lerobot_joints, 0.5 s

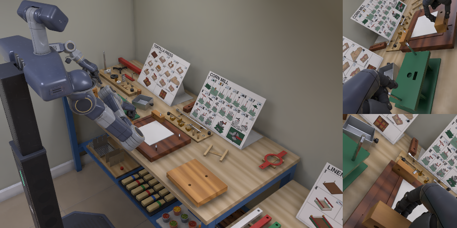R joints 16 39 -85 103 4 -94 73, 415 22 116, 0 0 -100, 100 1 0, 26, tips 15 26 124, 23 66 125, 7 66 125, -10 43 56, -22 42 51. L joints 97 84 -97 101 110 -57 -50, 393 372 207, 0 0 -100, -71 71 0, 71, tips 15 13 123, 15 -103 125, 6 -44 74, -10 -40 66, -22 -39 60. Torso joints 693. Base. Camera -373 -1354 1172, 52 66 -54, 79 -62 1
{"right_j1.pos": 15.9, "right_j2.pos": 39.4, "right_j3.pos": -85.2, "right_j4.pos": 103.2, "right_j5.pos": 4.2, "right_j6.pos": -93.8, "right_j7.pos": 73.1, "right_grip.pos": 27, "right_thumb_x.pos": 15.1, "right_thumb_y.pos": 25.6, "right_thumb_z.pos": 124.1, "right_index_x.pos": 23.3, "right_index_y.pos": 65.9, "right_index_z.pos": 125.5, "right_middle_x.pos": 7.1, "right_middle_y.pos": 66.2, "right_middle_z.pos": 125.4, "right_ring_x.pos": -10.3, "right_ring_y.pos": 42.6, "right_ring_z.pos": 56.2, "right_little_x.pos": -22.1, "right_little_y.pos": 41.9, "right_little_z.pos": 50.8, "left_j1.pos": 97.0, "left_j2.pos": 83.7, "left_j3.pos": -97.2, "left_j4.pos": 100.6, "left_j5.pos": 110.2, "left_j6.pos": -57.2, "left_j7.pos": -50.3, "left_grip.pos": 74, "left_thumb_x.pos": 15.2, "left_thumb_y.pos": 12.6, "left_thumb_z.pos": 122.9, "left_index_x.pos": 15.2, "left_index_y.pos": -103.0, "left_index_z.pos": 124.6, "left_middle_x.pos": 6.1, "left_middle_y.pos": -43.6, "left_middle_z.pos": 74.2, "left_ring_x.pos": -10.2, "left_ring_y.pos": -40.1, "left_ring_z.pos": 65.9, "left_little_x.pos": -21.7, "left_little_y.pos": -39.0, "left_little_z.pos": 59.9, "t1.pos": 692.8, "forward.pos": 0.0, "left.pos": 0.0, "turn_left.pos": 0.0}

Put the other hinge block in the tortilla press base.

{"right_j1.pos": 16.7, "right_j2.pos": 38.2, "right_j3.pos": -86.5, "right_j4.pos": 102.1, "right_j5.pos": 2.9, "right_j6.pos": -92.0, "right_j7.pos": 73.4, "right_grip.pos": 11, "right_thumb_x.pos": 19.6, "right_thumb_y.pos": 64.6, "right_thumb_z.pos": 106.2, "right_index_x.pos": 20.6, "right_index_y.pos": 44.3, "right_index_z.pos": 117.6, "right_middle_x.pos": 4.9, "right_middle_y.pos": 46.4, "right_middle_z.pos": 116.3, "right_ring_x.pos": -10.7, "right_ring_y.pos": 42.1, "right_ring_z.pos": 56.0, "right_little_x.pos": -21.7, "right_little_y.pos": 41.9, "right_little_z.pos": 50.7, "left_j1.pos": 97.0, "left_j2.pos": 83.7, "left_j3.pos": -97.2, "left_j4.pos": 100.6, "left_j5.pos": 110.2, "left_j6.pos": -57.2, "left_j7.pos": -50.3, "left_grip.pos": 74, "left_thumb_x.pos": 14.7, "left_thumb_y.pos": 12.5, "left_thumb_z.pos": 122.5, "left_index_x.pos": 15.1, "left_index_y.pos": -105.9, "left_index_z.pos": 123.4, "left_middle_x.pos": 6.7, "left_middle_y.pos": -43.2, "left_middle_z.pos": 74.9, "left_ring_x.pos": -10.2, "left_ring_y.pos": -40.2, "left_ring_z.pos": 65.8, "left_little_x.pos": -21.0, "left_little_y.pos": -39.0, "left_little_z.pos": 60.6, "t1.pos": 692.8, "forward.pos": 0.0, "left.pos": 0.1, "turn_left.pos": 0.0}
